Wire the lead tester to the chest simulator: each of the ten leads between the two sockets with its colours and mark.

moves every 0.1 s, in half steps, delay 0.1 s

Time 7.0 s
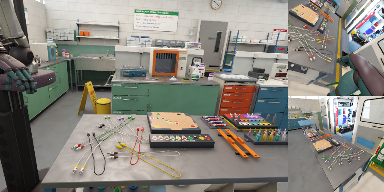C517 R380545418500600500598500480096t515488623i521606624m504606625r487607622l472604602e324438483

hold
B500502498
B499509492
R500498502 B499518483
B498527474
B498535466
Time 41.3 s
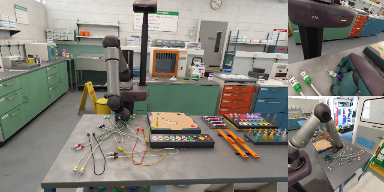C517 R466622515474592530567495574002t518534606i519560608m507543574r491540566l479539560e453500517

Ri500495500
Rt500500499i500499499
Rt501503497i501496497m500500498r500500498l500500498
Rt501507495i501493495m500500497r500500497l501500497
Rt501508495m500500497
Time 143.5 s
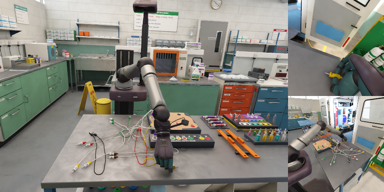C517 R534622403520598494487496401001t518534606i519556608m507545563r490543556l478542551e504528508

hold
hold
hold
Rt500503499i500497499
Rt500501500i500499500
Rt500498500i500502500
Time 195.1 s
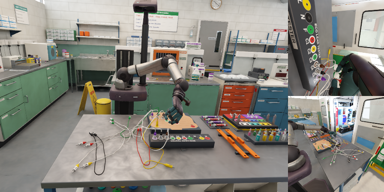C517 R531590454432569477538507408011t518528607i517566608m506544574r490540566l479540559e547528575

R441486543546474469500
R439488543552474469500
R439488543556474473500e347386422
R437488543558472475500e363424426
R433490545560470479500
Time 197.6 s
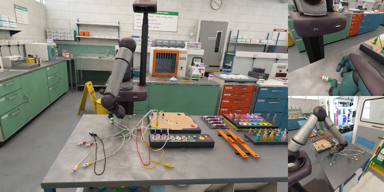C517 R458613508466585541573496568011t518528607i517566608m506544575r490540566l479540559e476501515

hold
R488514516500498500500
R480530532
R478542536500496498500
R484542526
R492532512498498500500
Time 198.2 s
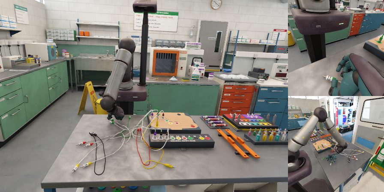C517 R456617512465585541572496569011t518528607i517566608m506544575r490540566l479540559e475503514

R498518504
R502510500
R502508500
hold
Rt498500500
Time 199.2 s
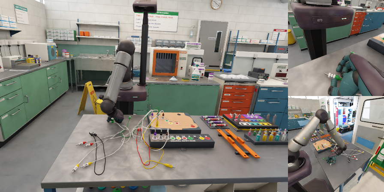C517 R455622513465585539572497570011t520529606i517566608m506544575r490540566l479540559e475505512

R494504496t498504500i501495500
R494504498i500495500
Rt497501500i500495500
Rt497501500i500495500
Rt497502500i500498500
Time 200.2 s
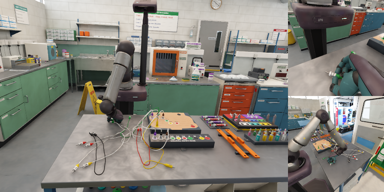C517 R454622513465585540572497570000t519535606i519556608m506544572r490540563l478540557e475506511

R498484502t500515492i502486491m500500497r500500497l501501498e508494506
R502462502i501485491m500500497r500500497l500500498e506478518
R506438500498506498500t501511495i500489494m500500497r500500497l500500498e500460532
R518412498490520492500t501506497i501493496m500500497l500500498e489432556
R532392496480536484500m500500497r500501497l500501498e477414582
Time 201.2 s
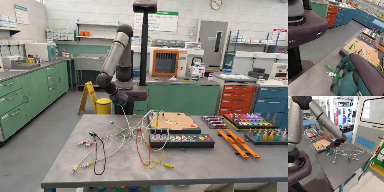C517 R469594510493597525594498535000t518535606i519556608m506544563r490541557l478541551e470482537

R576466493460566495500t501513493i503487492
R578476493460564499500t501515491i503486490
R578482493460562503500
R574486493464558506500
R568490495468556508500
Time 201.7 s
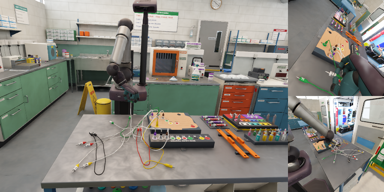C517 R489588507499600492598500482000t517536606i519556608m506545563r490543556l478542551e467471571

R562494495472550510500
R558496495474546512500
R556496495476544512500
R556496495478542512500
R554498495482540514500
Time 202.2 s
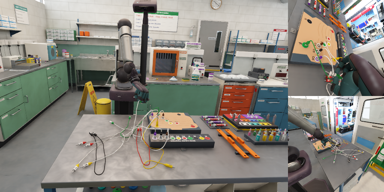C517 R501587505486596477587500450000t517536606i519556608m506545563r490543556l478542551e464470583

R554500493482538516500t501513493i502487492
R554500493482538516500t501508496i501491495m500500499
R556498491482538518500t501506497i501493496
R560500491482538520500
R562504489482538522500
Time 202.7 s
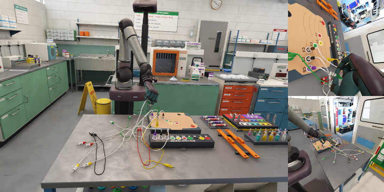C517 R513587503467590472567502426000t518535606i519556608m506545562r490543556l478542551e468470578

R568506489482540524500
R572508487484542526500m500500501e615538421
R578514487486540528500
R578524487488538530500
R570536489492532526500
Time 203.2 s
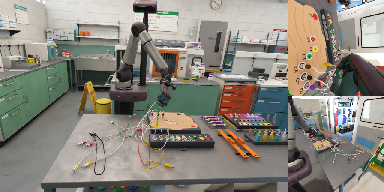C517 R530589500440576477538502408000t518535606i519556608m506545563r490543556l478542551e496479558

R556548491494528522500
R534550494496518514500
R516548496496510506500
R504532500
hold
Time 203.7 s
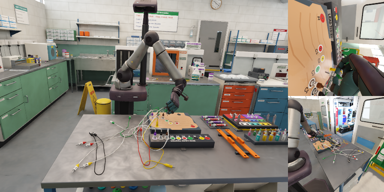C517 R538599499429569484525503403000t518535606i519556608m506545563r490543556l478542551e512490550

hold
hold
R500502500498500510500
R504506500494500518500
R506512500490500526500
R504512502488498530500
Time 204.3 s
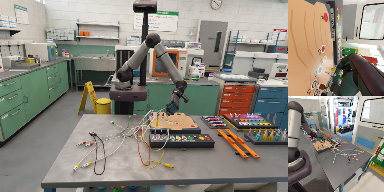C517 R539600499425563482525502403000t518535606i519556608m506545563r490543556l478542551e517495549

R504512502490498528500
R504510502492500524500
R502510502
R500510502498500506500
R498510502
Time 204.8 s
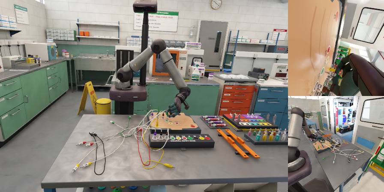C517 R539602499415548478525500403000t518535606i519556608m506545563r490543556l478542551e525502549

R498508502
R498508502
R498506502
hold
Rt501508496i501492495
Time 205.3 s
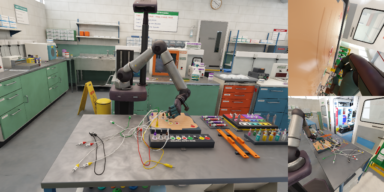C517 R539604499415548478525500403000t517535606i519556608m506545563r490543556l478542551e526503549

Rt501510496i501490494
Rt501511495i502489493
Rt502513494i503488492
Rt502515492i503486490
R496498502
R496494502498500498500
R496494500
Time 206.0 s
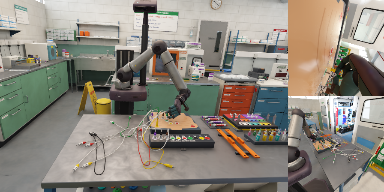C517 R539604499415548478525500403000t517535606i519556608m506545563r490543556l478542551e526503549

R494494500t502510495i502489493
R494500500t501506497i501493496m500500499
R496504500
R498506502
R498506502
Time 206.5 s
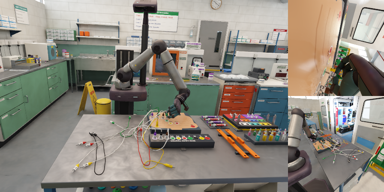C517 R539604498415549478525499403000t518535606i519556608m506545562r490543556l478542551e525503549

R498504502
hold
hold
R502502504t501508496i501492495m500500501
R504506506t501513493i502488492
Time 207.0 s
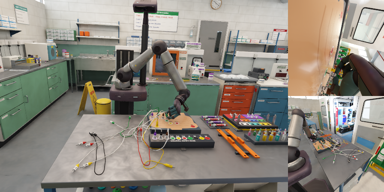C517 R539605498415549478525499403000t517535606i519556608m506545562r490543556l478542551e526504549

R504510506t502517490i503484488
R500510506t503519488i504482486
R498512506502500496500t504521486i505480484
R498514506502500492500t504523484i505478482
R498516506502500490500t504523485e500500502
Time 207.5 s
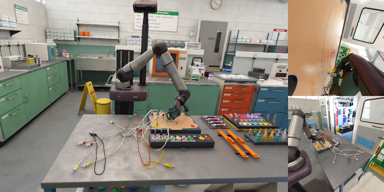C517 R540606499416549478525499403000t517536606i519556608m506545563r490543556l478542551e527505549

R498518506502500490500
R498518506
R498520504
R498520504
hold
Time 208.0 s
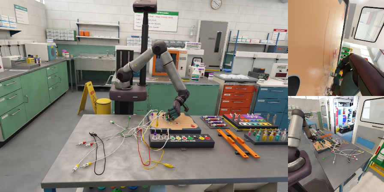C517 R540608499418554478525498403000t515536605i518556608m506545563r490543556l478542551e526504549

hold
hold
R498508502t506519489i505480486m500500499
R498500498t505515492i503484489r500501499
R498494498t505510495i503488492m500501499l500500499
R498490498502500500500t504507497i502491494
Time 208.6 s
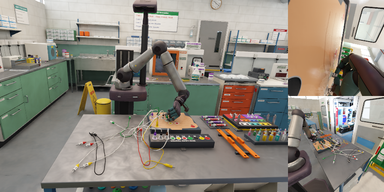C517 R540609499419554478525499403000t514536605i519556609m506545562r490543556l478542551e526504549

Rt503506497i501493495
Rt502505498i501494497m500500501
Rt501505498i501496497l501500501
Rt501504498i501496498r500500501
Rt500504498r500499501
R498496502t500503499i500498499
R500494502t500501500i500499500r500500499
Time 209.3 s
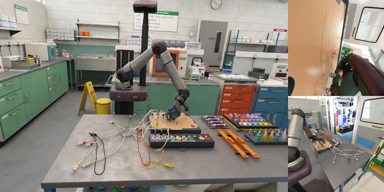C517 R540608499419554479525500403001t517535606i519556608m506546563r490543556l478542551e525503549

R504490504t500499500i500501500
R514474506t500497500i500503500
R522454510500498496500t499495499i499505499
R514430510504490486500t500494501i499509499m500499505r500500503l500500502
R496414510508480476500t500497500m500498507r500499503l501498505
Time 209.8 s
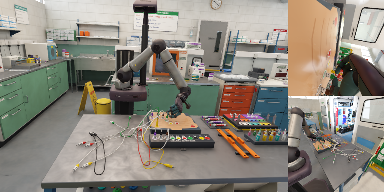C517 R543602500419555478526499403007t517530606i518560608m506546563r490543556l478542551e524501550

R468422506512472466500m500498507r500498507l501497505
R446444505513470460500m500500506r500499504l501498505
R434466505517468458500m500500505r500497504l500500503
R434478505519468458500r500498504l500500503
R438484505519468460500
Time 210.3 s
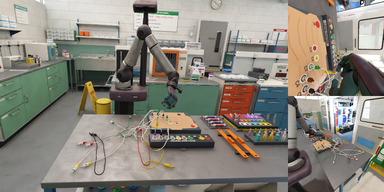C517 R534589500447579470548500412011t517528606i518566607m506544574r490540564l479540558e493478559

R442490503520468464500r500500502
R446492503522470468500r500501501
R450494503522470470500
R452494503524470474500
R456496501522470474500
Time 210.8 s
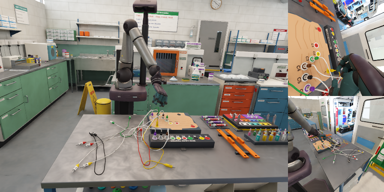C517 R524588500472593475566499425011t517528606i518566607m506543574r490540566l479539559e476472568

R468492494516474478500e484494522
R472496498512480484500e500498514
R476498502512484490500e502498506
R472502506516486492500
R466502504518480488500
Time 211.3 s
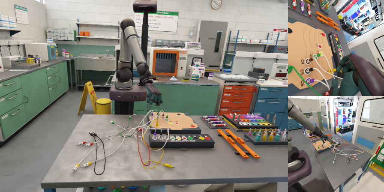C517 R518588499489598483578498437011t517528606i518566607m506543574r490540566l479539559e471470574

R464500500520474484500
R458498497524468482500
R452498497526464484500
R448500497528458484500
R444502497530454486500e503520414
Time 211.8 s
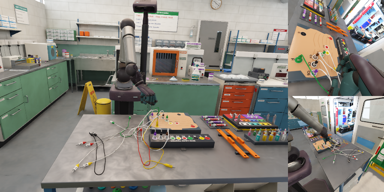C517 R510588499501600499590498456011t517528606i518566607m506543574r490540566l479539559e471471568

R438504497534450488500
R432504499536446490500
R428506499536440494500
R424510499534436496500
R422514499532432500500
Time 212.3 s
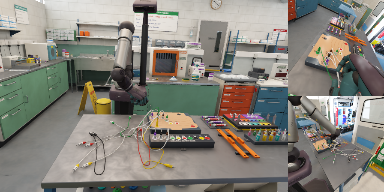C517 R496589499503596526600498496011t517528606i518566607m506543574r490540566l479539559e472477548

R420518499528432502500
R418524499524430506500
R416534501520430508500e509560420
R414548501518430508500e513562426
R414562503516432508500e515564430
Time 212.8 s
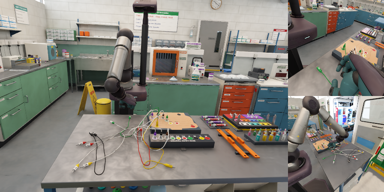C517 R475595498478589541585497552011t517528606i518566607m506543574r490540566l479539559e472492524

R424574503512442508500
R440578503508454506500
R460570503504470504500
R478558502500482502500
R490536502
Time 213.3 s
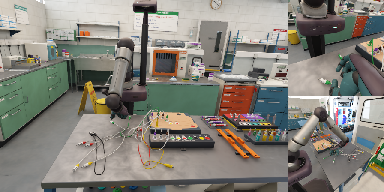C517 R462610498462585537565496576011t517528606i518566607m506543574r490540566l479539559e474502514

R496518502
hold
hold
hold
R488510512500502500500
R478522522
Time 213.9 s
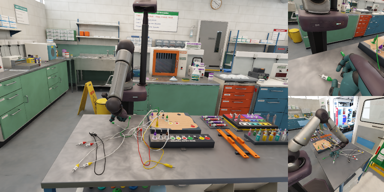C517 R461613498461585536563496577011t517528606i518566607m506543574r490540566l479539559e474505512

R472534526500504500500
R476540522500506500500
R482538514e496526482
R490532510
R496518506
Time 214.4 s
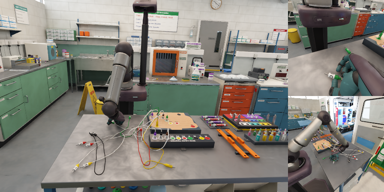C517 R456622502462585537566496575011t517528606i518566607m506543574r490540566l479539559e472509509

hold
hold
Rt499504501i500495500
hold
hold
Rt499502501i500495500
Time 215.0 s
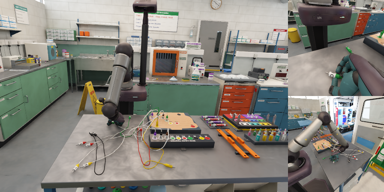C517 R456622502462585537566497575006t518532606i518562608m506543574r490540566l479539559e472509509

Rt499502501i501495500
Ri501495500
Rt499503500i501495500
Rt499500500i500499499
Rt499504498i500495497m500500498r500500499l500500499
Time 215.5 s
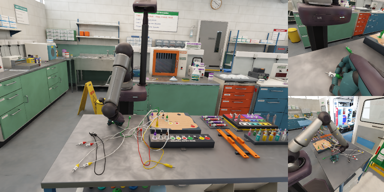C517 R456622502462585537566497575001t519534606i519557608m506543574r490540566l479539559e472509509

Rt499508496i501492495m500500497r500500497l500500497
Rt500509496i502491495m500500497l501500497
Rm500500497r500500497
Rm500500497r500500497l501501498
Ri501491496m500500497l501500498
Rm500500497r500500497l500500498
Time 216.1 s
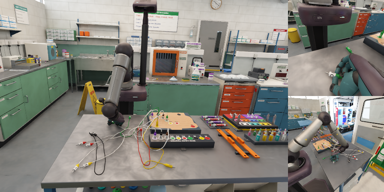C517 R456622502462585537566497575000t519535605i519556607m506544569r490540561l479540555e472509509

Rm500500497r500500497l500500498
Rt500510495i502490494m500500497l500500498
R498496502t501514493i503487492m500500497r500501498l500501498
R500484502i503486491
R502462500500502500500t501515492i503485491m500501498r500501498l500501499
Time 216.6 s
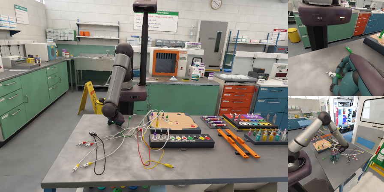C517 R456622502462585537566496575000t519535606i519556608m506544565r490540558l479540553e472509509

R506436496496504502500t500511495i502489494l500501499
R518408488488516508500t500507497i501493496r499501499
R532386480478532516500m500501499l500501499
R550382469470546524500r499502499e525416586
R561392459464554530500e535426588
